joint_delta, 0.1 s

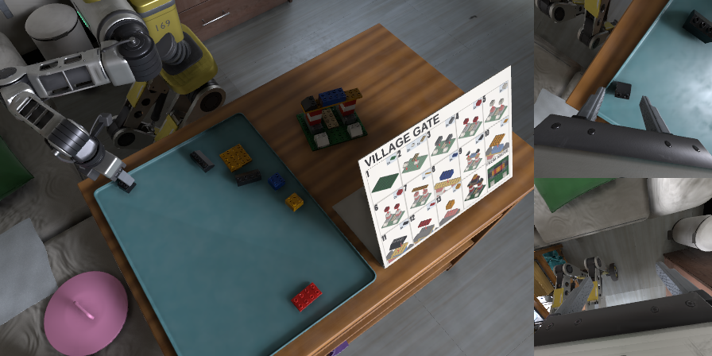R joints 43 97 -22 128 -73 103 -144, 281 -371 887, 0 0 -100, 0 -100 0, 110. L joints 89 -20 75 126 70 103 95, 236 394 850, -19 -9 -98, -41 91 0, 62. Torso joints 238. Base. Camera 202 1066 1735, -25 -44 -86, -83 55 -4

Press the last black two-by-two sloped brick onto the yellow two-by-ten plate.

R500501499500500499499500 L471501529508544486507500 B500500500
